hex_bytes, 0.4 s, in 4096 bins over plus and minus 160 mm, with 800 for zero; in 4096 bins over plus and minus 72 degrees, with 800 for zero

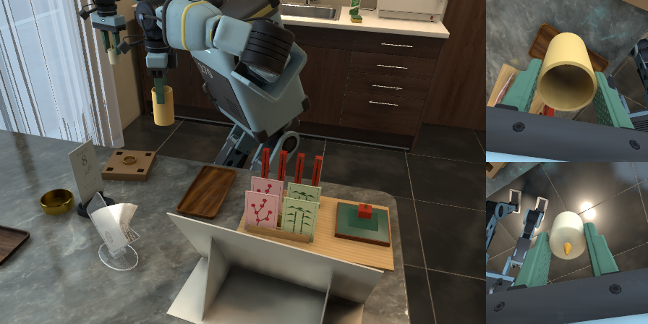R -447 430 1401, 0 100 0, -87 0 50, 36. L -206 426 1007, 0 100 0, -6 0 100, 54. Base. Camera 783, 1 53 85, 100 -3 0

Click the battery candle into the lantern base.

9156A09E4801809801C1A8008008008008008009988017FC7FF
